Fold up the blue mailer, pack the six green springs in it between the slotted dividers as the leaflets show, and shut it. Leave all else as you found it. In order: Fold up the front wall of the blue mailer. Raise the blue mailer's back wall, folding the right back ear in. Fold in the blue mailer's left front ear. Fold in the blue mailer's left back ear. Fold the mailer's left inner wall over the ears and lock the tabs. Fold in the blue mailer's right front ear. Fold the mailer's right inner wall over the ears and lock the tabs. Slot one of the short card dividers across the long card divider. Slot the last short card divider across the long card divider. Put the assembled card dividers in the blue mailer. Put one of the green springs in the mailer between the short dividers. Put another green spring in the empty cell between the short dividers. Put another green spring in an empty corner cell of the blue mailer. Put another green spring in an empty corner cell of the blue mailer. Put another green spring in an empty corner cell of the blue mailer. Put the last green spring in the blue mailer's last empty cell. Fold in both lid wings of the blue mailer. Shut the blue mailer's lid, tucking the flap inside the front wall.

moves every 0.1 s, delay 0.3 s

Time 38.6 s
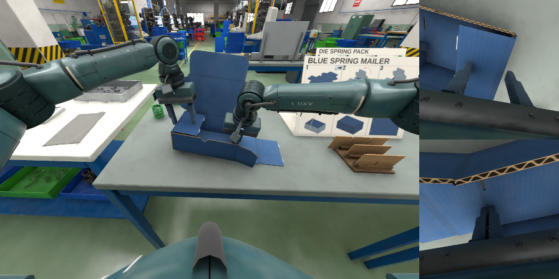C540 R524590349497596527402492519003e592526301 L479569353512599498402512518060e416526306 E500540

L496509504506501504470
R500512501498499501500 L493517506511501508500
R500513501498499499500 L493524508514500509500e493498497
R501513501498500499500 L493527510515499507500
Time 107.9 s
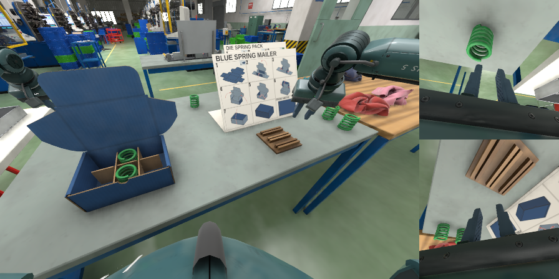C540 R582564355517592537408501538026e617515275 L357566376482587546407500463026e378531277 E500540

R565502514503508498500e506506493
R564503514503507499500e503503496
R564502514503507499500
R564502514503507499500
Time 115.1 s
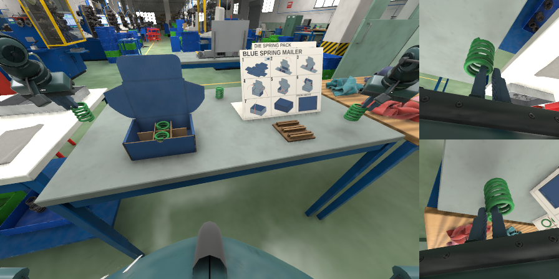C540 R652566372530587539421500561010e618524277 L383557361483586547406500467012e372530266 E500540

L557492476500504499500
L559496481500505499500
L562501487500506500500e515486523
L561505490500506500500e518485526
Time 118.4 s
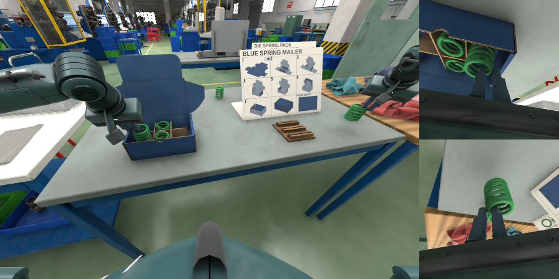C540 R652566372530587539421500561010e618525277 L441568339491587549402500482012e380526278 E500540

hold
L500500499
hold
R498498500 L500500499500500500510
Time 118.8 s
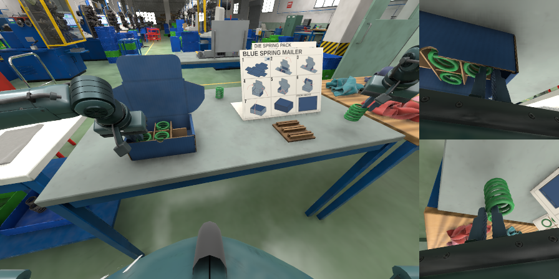C540 R652566372530587539421500561010e618525277 L441575339491587549402500482012e379528278 E500540

R487497498500498500500 L500500500500500500504
R474494496500496500500
R457491494500494500500
R444488493500492500500 L500498500
R437487492500491500500 L500488500
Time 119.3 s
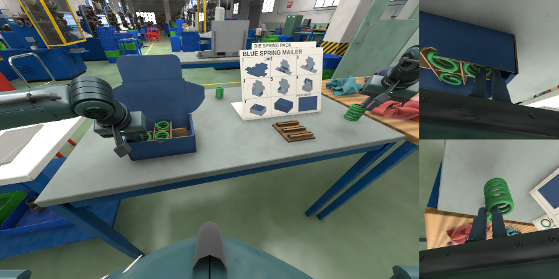C540 R650566372530587540421500561010e619524276 L441575339491586549402500482012e379528278 E500540

R436487491500491501500 L500475500
R438488491500491501500e499490496 L500468500
R438488491500491501500 L500470500
R436487491500491500500 L500481500
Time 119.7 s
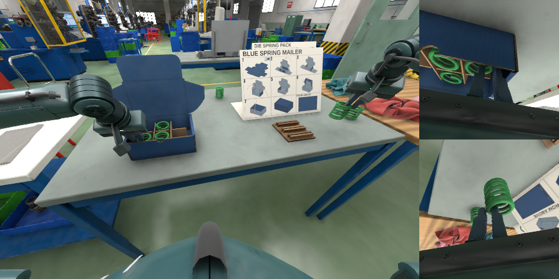C540 R629561369526586543415500552010e622522271 L441573339491587549402500482016e379528278 E500540

R437487491500491500500
R437487491500491500500
R438487491500492500500e485485513 L499500500
R437489491500491501500e482483514
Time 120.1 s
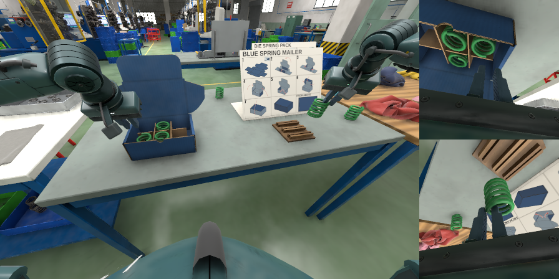C540 R602557365520586546409500540010e620518271 L441562339491586550402500482016e380524277 E500540

R437491491500491501500
R438494491500491500500
R437497491500491500500
R437499491500491500500
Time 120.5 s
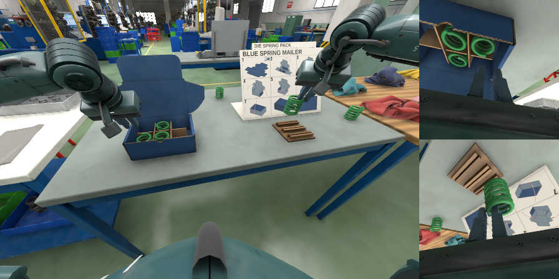C540 R576552362514587548404500528010e615512276 L441562339491586549402500482016e380524277 E500540

R436501490500491500500e469487519
R437502491500491500500e467488519
R437502491500491501500e464490519
R437502491500491501500
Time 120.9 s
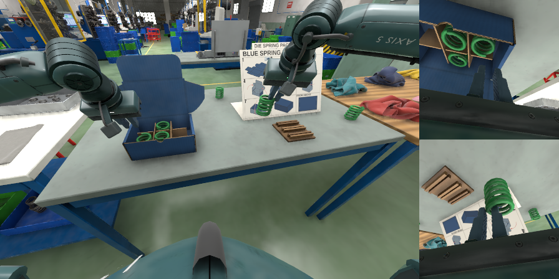C540 R549550358508587549401500516010e604507284 L441562339491586549402500482016e380524277 E500540

R436501490501491500500
R437501490501491500500
R437502490500491501500
R437502490500491501500
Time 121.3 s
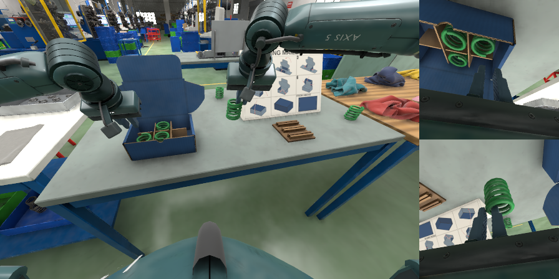C540 R522552354501587550400500502010e589503293 L441562339491586550402500482016e380524277 E500540

R439501490500491500500e453498507
R451501492500493500500
R464501495501495501500
R482500498501497501500
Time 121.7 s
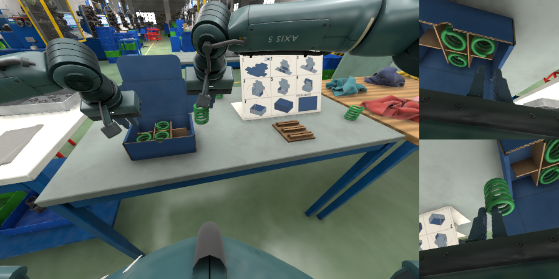C540 R495553350495587550401500490010e569502299 L441562339491586549402500482016e380524277 E500540

hold
hold
hold
hold
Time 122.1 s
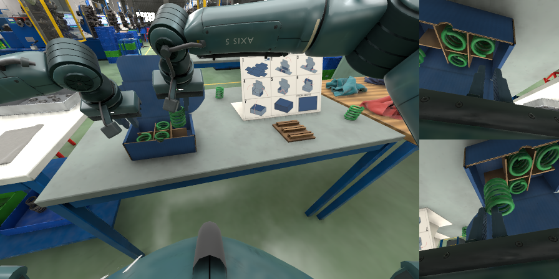C540 R479553348491586549402500482010e557502300 L441562339491586549402500482016e380524277 E500540

R501511497
R502523495500499500500
R501527496
R501522498
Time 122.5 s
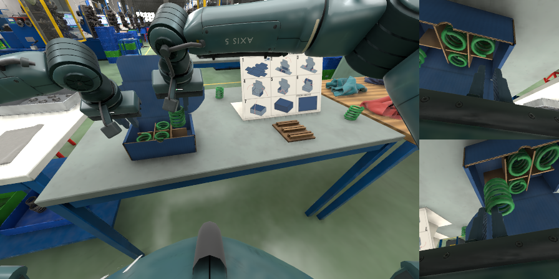C540 R479553348491586549402500481010e557502300 L441562339491586550402500482016e380524277 E500540

R500513499
hold
hold
hold
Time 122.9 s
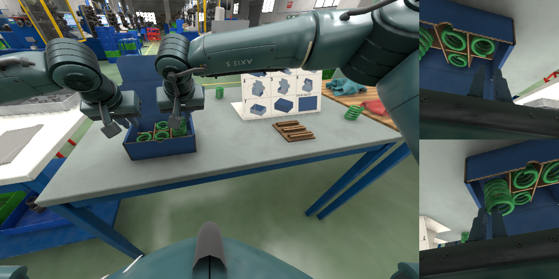C540 R479563346490586549402500481010e558506302 L441562339491586550402500482016e380524277 E500540

R500506500
R500513500
R500520500
R500522500
R500521500
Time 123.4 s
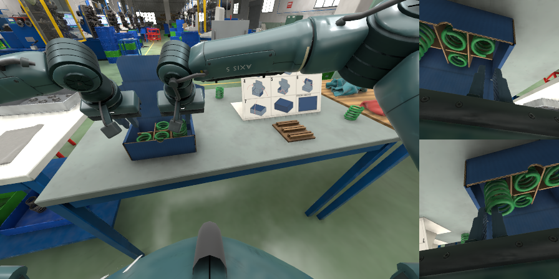C540 R479565346490586549402500481010e558506303 L441562339491586550402500482016e380524277 E500540

R500517500
R500509499
R500503499
hold
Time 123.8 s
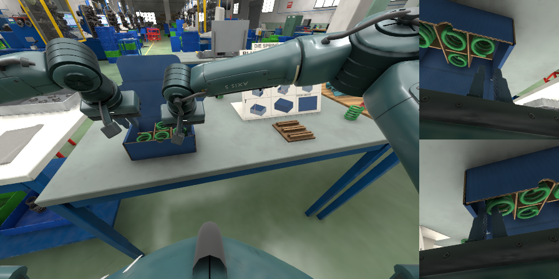C540 R479574346490586549402500481010e557510304 L441562339491586550402500482016e380524277 E500540

hold
R500500500500500500500
hold
hold
hold
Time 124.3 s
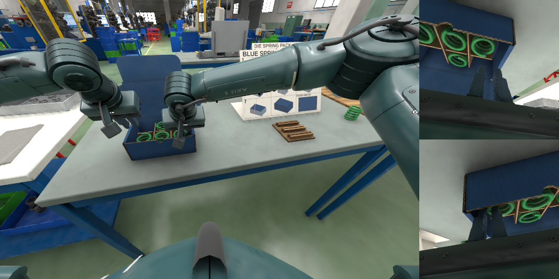C540 R479576346490586550402500480010e557511305 L441562339491586550402500482016e380524277 E500540

R500499500
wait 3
R500500500500500500510 L509497491500499500510
R500500500500500500506 L518494481
L521493477
R501499500 L519494479500499500500
R501489500 L512496487
R502478501499500500500 L505499495
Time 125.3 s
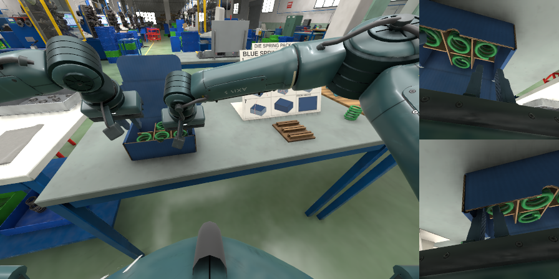C540 R479576346490586549402500480016e557511305 L445561335491586549402500481026e381522279 E500540

R506471505498501500500
R514471510497501499500
R526482519494502499500 L500500500
R535496525492503499500
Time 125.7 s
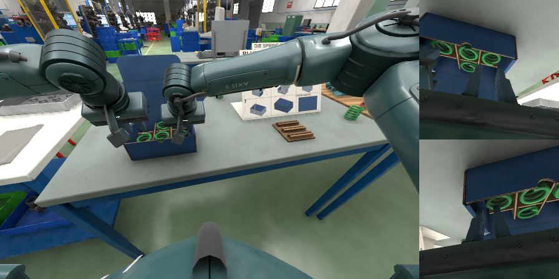C540 R480572346490587549402500481016e558510304 L450559329490586549402500480026e384520281 E500540

R532504523493503499500
R522503516496502499500
R510501508
R503500502
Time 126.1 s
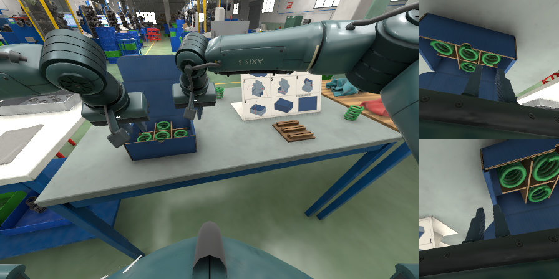C540 R489564353493590542401500483016e564509303 L450559329490586549402500480026e384520281 E500540

hold
hold
hold
B501498499
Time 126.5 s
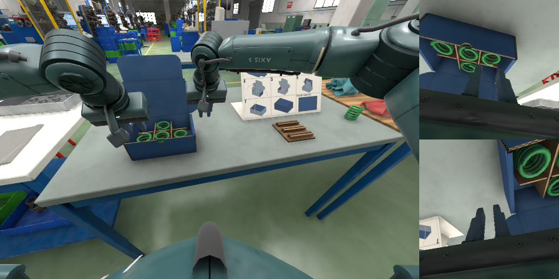C540 R495565358494592539401500485016e567511304 L450559329490586549402500480026e384520281 E500540

B503495497
B506492495
B509488493
B511484490
B512481488
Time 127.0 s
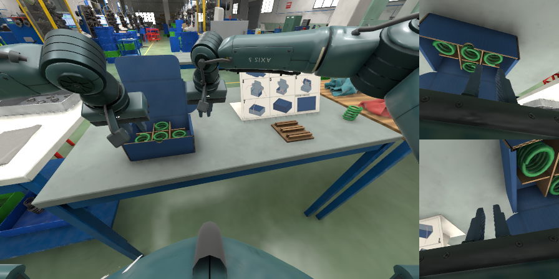C540 R495565358494592539401500485016e567511304 L450559329490586549402500480026e383520280 E500540

B514478487
B517475485
B519472483
B520470482
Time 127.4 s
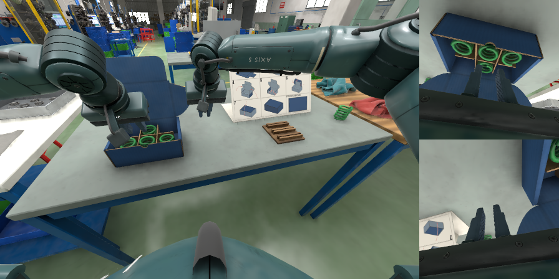C540 R495565358494592539401500485016e565511303 L450559329490586549402500480026e382520280 E500540

B521468481
B523465479
B524463478
B525462477
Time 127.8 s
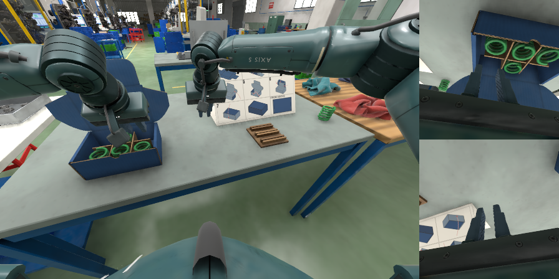C540 R495565358494592539401500485016e565511303 L450559329490586549402500480026e382520279 E500540

B526461476
B526460476
B526460476
B526460476
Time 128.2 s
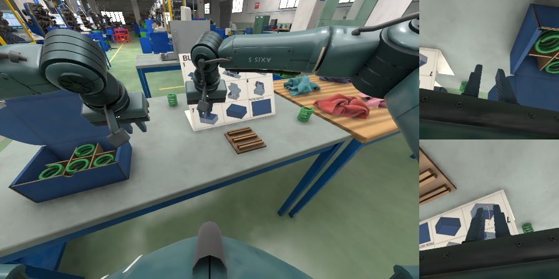C540 R495565358494592539401500485016e564511303 L450559329490586549402500480026e381520278 E500540

B527460476
B526460476
B526461476
B525462477
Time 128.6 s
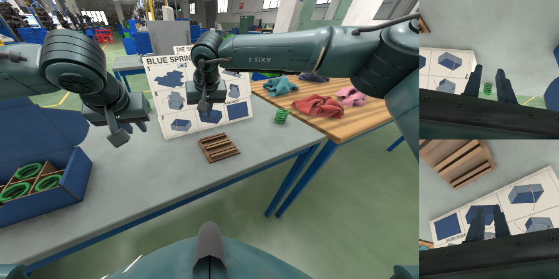C540 R495565358494592539401500485016e564511303 L450559329490586549402500480026e381520278 E500540

B524464478
B522466479
B521467480
B520469482
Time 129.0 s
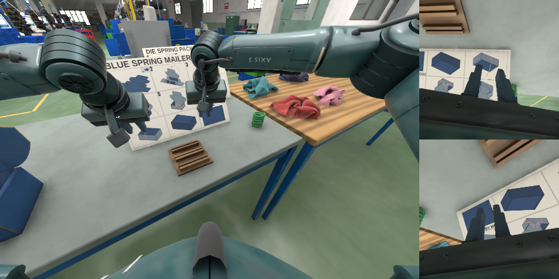C540 R495565358494592539401500485016e564511303 L450559329490586549402500480026e381520278 E500540

B519472484
B517476485
B515478486
B512482489
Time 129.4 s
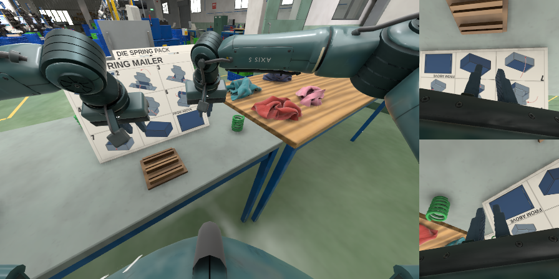C540 R495565358494592539401500485016e565511303 L450559329490586549402500480026e382520279 E500540

B510485491
B508488493
B506491494
B503495497
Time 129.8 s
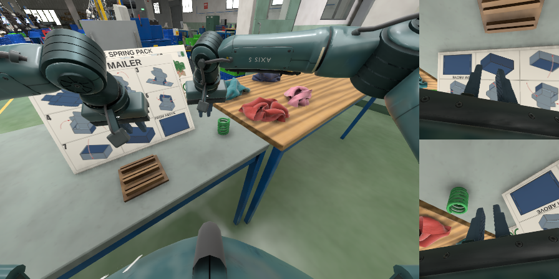C540 R495565358494592539401500485016e566511303 L450559329490586549402500480026e383520280 E500540

hold
hold
R500500500
hold
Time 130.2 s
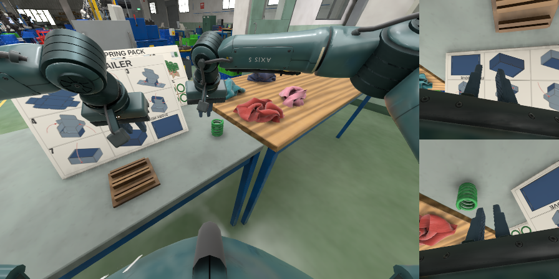C540 R495565358494592539401500485016e567511304 L450559329490586549402500480026e384520281 E500540

hold
R508501504498501500510 L495488501
R518502510496502500500 L489473503
R531502517494503499500 L483457505500499500500
R539503520493504499500 L479447507
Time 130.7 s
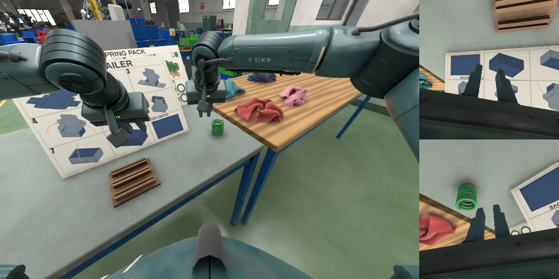C540 R496565358494592539401500485016e567511304 L450559329490587549402500480026e384520281 E500540

R535503518493504499500 L476441507500499500500
R524502512495503499500 L476440507500499500500e502481491
R511501506 L475440507500498500500e506478493
R504500502 L475442507e508474490
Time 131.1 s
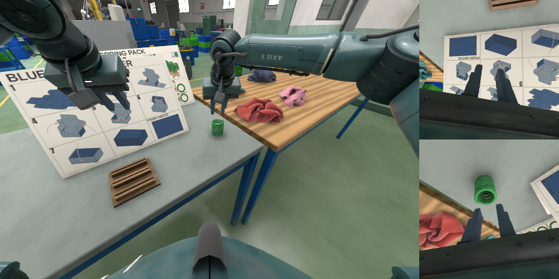C540 R509566365497595531400500490026e572513304 L442539332490586549402501480026e382516277 E500540

R501500501500500500500 L470449509500499501500e506473485
L463458511500498501500e503481486
L454473513e498494491
L447487516500498500500e493505494
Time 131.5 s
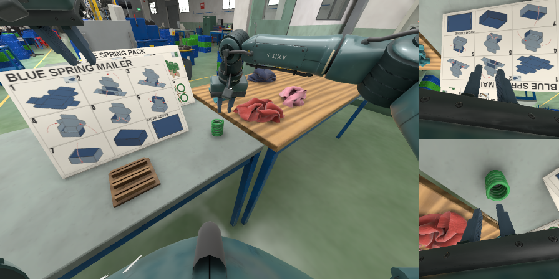C540 R513566367498596528400500492026e573515304 L431514335490587549402501478026e384507273 E500540

L441495517500497500500e491508494
L439499518500497501500
L438500518500497501500
L437501518
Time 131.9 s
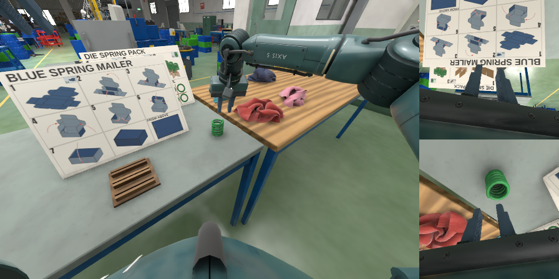C540 R514566367498596528400500492026e574515304 L411504341489587548403501476026e383504269 E500540

L437501518501498501500
L438503518501497501500e505498506
L444511517500497501500e505499507
L452520515
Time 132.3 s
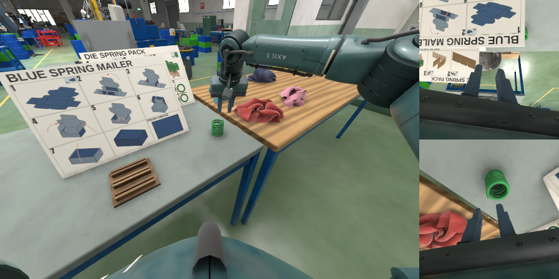C540 R513567367498596528400500492026e573515304 L385504349487587548404500473026e381507268 E500540

L460535513500498501500
L468547510
L474556508
L478559507501499500500
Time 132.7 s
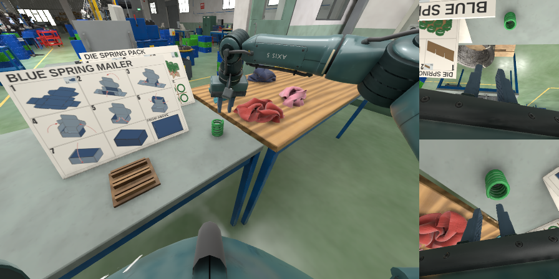C540 R513566367498596528400500492026e573515304 L362510356485587547405500470026e383507271 E500540

L479562507
L479561507
L478561506
L479558505500499500500
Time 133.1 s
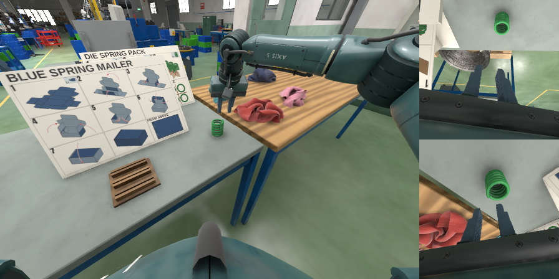C540 R513566367498596528400500492026e573515304 L351534359484587547405500468026e376519269 E500540

L483548504e497513498
L488534503
L494517502
hold
